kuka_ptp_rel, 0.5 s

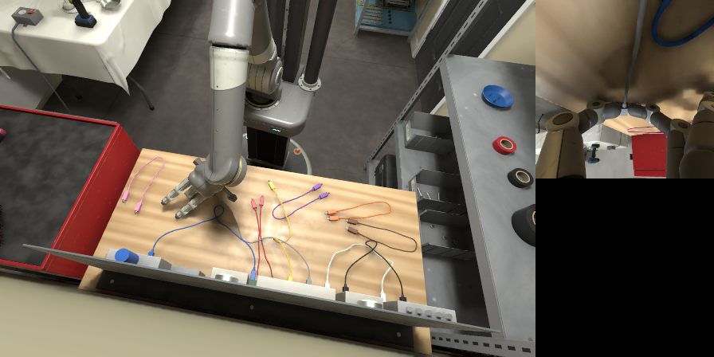R joints 5 18 11 126 -56 66 38, 440 -94 858, -14 -48 -87, 93 -37 6, 9, tips 0 -18 158, 30 125 156, 0 15 161, -30 125 157. Torso joints 644. Base. Camera 760 216 1666, -45 -11 -89, -30 95 3

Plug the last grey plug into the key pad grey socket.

GRIP(0.0)
SET_thumb({thumb_x 0.0, thumb_y 18.8, thumb_z -13.6})
SET_index({index_x 0.0, index_y -12.4, index_z 9.8})
SET_middle({middle_x 0.0, middle_y -28.2, middle_z -22.9})
SET_ring({ring_x 0.0, ring_y -13.4, ring_z 10.3})
